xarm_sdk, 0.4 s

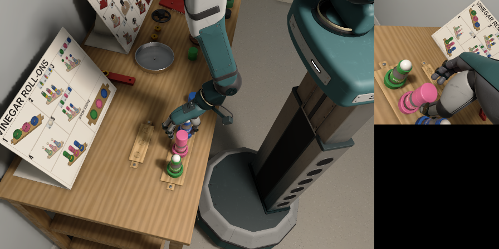R 411 12 128, 0 3 -100, 100 -6 0, 51, tips 15 14 124, 24 80 126, 6 80 125. Base. Camera 577 514 987, -18 -52 -84, -97 22 8
arm.set_servo_cartesian([410.8, 11.5, 128.1, -179.8, -1.8, 86.7])
arm.set_gripper_position(452)
arm.move_thumb(14.8, 13.8, 124.4)
arm.move_index(24.1, 79.6, 125.7)
arm.move_middle(6.5, 80.1, 125.0)
base.move(0.0, 0.0, 0.0)

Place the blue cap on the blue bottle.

arm.set_servo_cartesian([389.4, -37.5, 174.3, -180.1, -1.6, 78.6])
arm.set_gripper_position(455)
arm.move_thumb(15.1, 14.1, 124.4)
arm.move_index(24.2, 78.9, 125.7)
arm.move_middle(6.5, 80.3, 125.0)
base.move(0.1, 0.0, 0.0)
